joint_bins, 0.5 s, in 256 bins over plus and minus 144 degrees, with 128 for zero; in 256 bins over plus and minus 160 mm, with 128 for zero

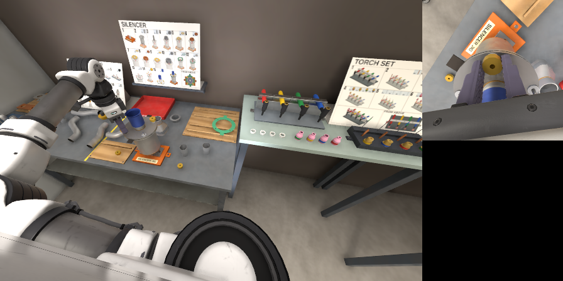R joints -95 101 83 84 79 98 46, 588 445 210, -1 0 -100, 60 80 0, 25. Torso joints 561. Base. Head 11 49. Camera 247 16 610, 65 13 -75, 20 -98 0

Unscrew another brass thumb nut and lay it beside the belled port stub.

128 131 131 128 125 125 73 0 128 128 128 128 128 128
